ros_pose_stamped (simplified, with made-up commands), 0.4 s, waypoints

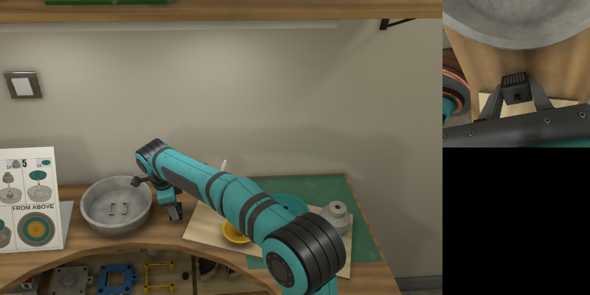R 485 555 42, 9 -18 -98, 90 43 1, 45. Camera -332 165 1034, 74 22 -64, 31 -95 3
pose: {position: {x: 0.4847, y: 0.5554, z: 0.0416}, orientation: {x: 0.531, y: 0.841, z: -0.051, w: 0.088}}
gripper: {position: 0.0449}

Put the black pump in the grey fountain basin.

pose: {position: {x: 0.4333, y: 0.5599, z: 0.1341}, orientation: {x: 0.320, y: 0.941, z: -0.018, w: 0.112}}
gripper: {position: 0.0350}
